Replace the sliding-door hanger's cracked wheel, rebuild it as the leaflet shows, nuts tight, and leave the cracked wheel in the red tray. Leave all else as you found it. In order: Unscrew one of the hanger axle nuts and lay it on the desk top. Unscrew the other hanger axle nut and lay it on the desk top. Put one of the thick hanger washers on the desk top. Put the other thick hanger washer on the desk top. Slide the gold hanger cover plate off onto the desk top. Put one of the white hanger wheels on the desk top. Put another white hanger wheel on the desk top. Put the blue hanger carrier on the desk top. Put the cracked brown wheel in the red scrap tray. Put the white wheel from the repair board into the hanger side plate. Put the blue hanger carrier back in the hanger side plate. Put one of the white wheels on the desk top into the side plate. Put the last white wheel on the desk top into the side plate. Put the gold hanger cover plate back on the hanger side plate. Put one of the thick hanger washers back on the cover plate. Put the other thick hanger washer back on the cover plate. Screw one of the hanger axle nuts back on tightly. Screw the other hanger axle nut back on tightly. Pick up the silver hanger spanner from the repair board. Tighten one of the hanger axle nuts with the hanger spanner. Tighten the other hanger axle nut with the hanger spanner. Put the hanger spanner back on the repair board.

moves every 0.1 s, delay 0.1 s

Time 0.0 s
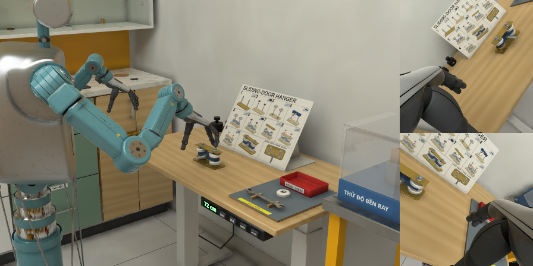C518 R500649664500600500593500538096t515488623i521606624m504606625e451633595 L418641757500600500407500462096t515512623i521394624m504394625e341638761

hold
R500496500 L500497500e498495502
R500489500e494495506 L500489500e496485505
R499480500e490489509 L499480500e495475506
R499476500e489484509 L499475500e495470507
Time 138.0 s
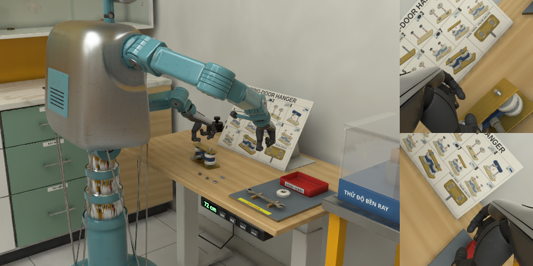C518 R560657675500600500562500579019t517523606i517570608m506544574e513578599 L505669730500600501415500448020t516477606i517429606m506456573e419632753

L500500499499500500500
Li500499501
L500502500
L500511500500499500500e501500504
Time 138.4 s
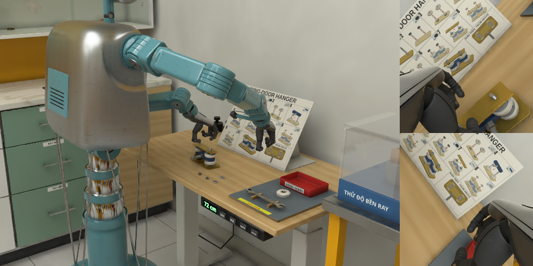C518 R560657675500600500562500579019t517523606i517570608m506544574e513578599 L506669729500600500415500448027t516482606i516424607m506456574e421631753

L499520500500497500500e502498506
L500521500e502498506
L500516500e501498504
L500509501e500499503
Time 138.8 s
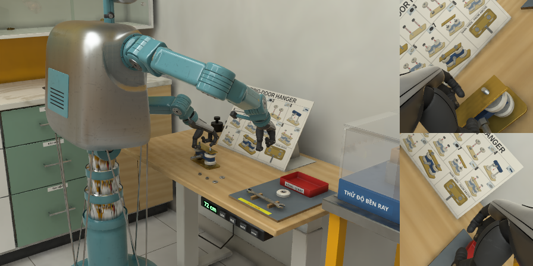C518 R560657675500600500562500579019t517523606i517570608m506544574e513578599 L506676729500600500416500445027t516482606i516424608m506456574e422630754

hold
L500500500
hold
Lt500498500i500503500
Lt501496500i501505500
hold
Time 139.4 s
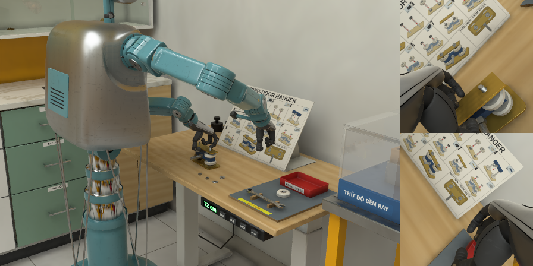C518 R560657675500600500562500579019t517523606i517570608m506544574e513578599 L505678729500600500416500446026t516482606i516424608m506456574e422630755

Lt501497500i501505500
Lt500498500i500505500
Li500505500
Lt500502500i500501500
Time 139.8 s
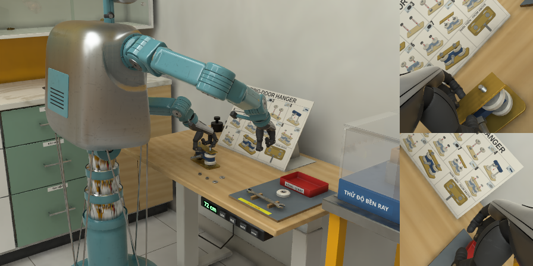C518 R560657675500600500562500579019t517523606i517570608m506544574e513578599 L506678729500600500416500446019t517478606i517430608m506456574e422630755

Lt500499499i500503498m500500499
Lt500495498i501506497m500500497
Lt500493499i501508497
Lm500500497
L500496500t501493498i502509497m500500497
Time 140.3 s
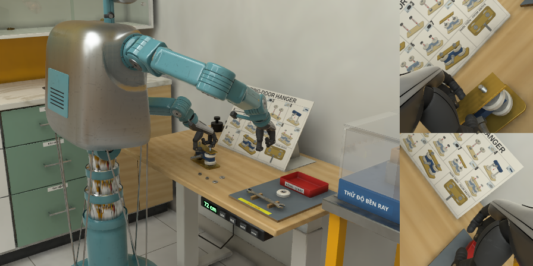C518 R560657675500600500562500579019t517523606i517570608m506544574e513578599 L506678729500600500416500446017t517477606i517432607m506456572e422630755

L500492500t501493498m500500497e503497506
L500490500m500500497e505495509
L500489500i501509497m500500497e506494509
L500484500e508492511
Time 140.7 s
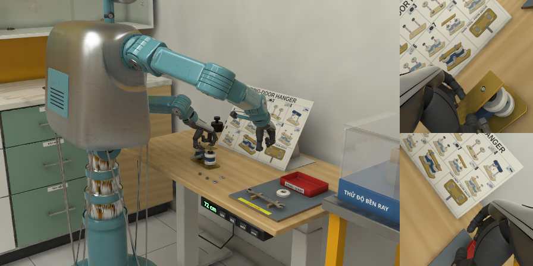C518 R560657675500600500562500579019t517523606i517570608m506544574e513578599 L505675729500600500416500445017t517476606i518432608m506456568e423629757

L501480499m500500497e509490512
L500486500e507493508
hold
Lm500499498
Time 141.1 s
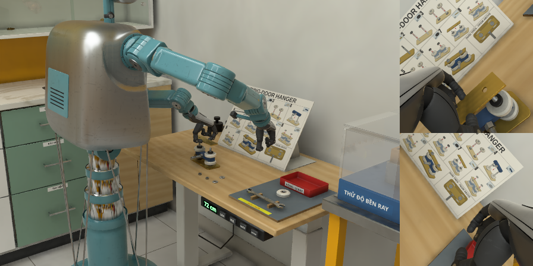C518 R560657675500600500562500579019t517523606i517570608m506544574e513578599 L506669729500600500416500446017t517476607i517432608m506456565e426626761

hold
L499498502
L488495516e491500520
L476493531499499500500e480501534
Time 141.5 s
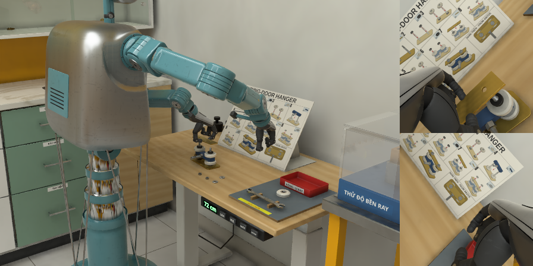C518 R560657675500600500562500579019t517523606i517570608m506544574e513578599 L505669729500600500416500446017t517476607i517432608m506455563e426626761

L470495539e472503538
L468498540500498500500e467502535
L468500540e465500534
L468500540e464497532
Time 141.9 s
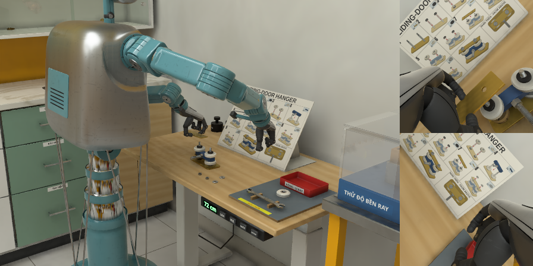C518 R560657675500600500561500579019t517523606i517570608m506544574e513578599 L494667744500600499417500444017t517476607i517432608m506455563e415626776

L468501540500499501500e463495531
L469500541500498500500e462492529
L469500540e461489528
L468500540500499501500e460486526
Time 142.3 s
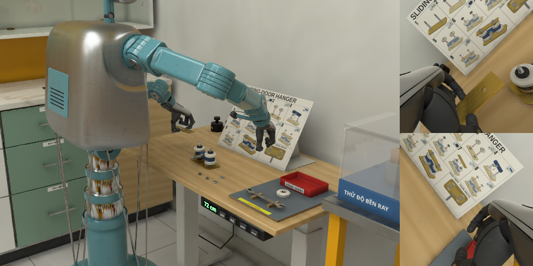C518 R560657675500600500561500579019t517523606i517570608m506544574e513578599 L480667761501600499418500443017t517476607i517432608m506455563e399624789

L468500540500498501500e460482524
L469500540
L469501540500499500500
L470503539500499500500
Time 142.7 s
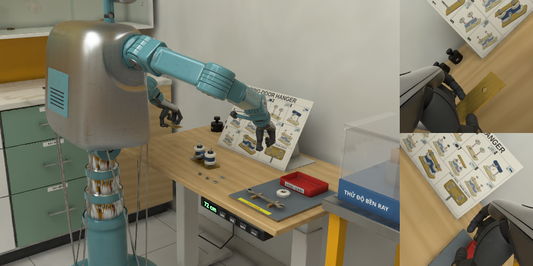C518 R560657675500600500562500579019t517523606i517570608m506544574e513578599 L466667778500600499419500441017t517476607i517432608m506455563e381617800

L473511534500499500500
L478519528
L485527518500499500500
L493532509e496504496
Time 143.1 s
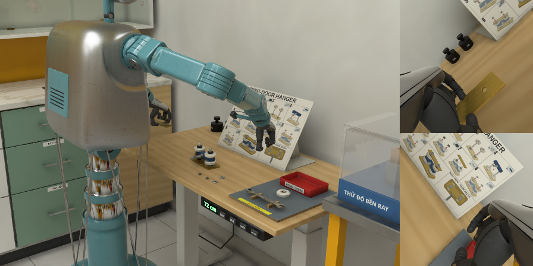C518 R560657675500600500562500579019t517523606i517570608m506544574e513578599 L455671792500600499420500440017t517476607i517432608m506455563e367609804

L498534503e503510494
L500531501e504512493
L499519499e502508494
hold
